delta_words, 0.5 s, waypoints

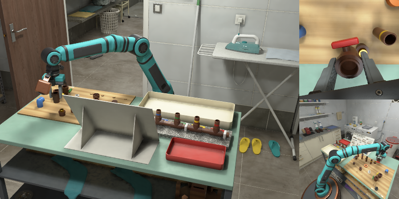R -497 835 1660, 0 100 0, 100 0 -5, 43. Base. Camera 1811, 1 46 89, 100 -2 0

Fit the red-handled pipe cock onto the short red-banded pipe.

R right 192 up 58 near 72 cw 4 close 10 B500500500
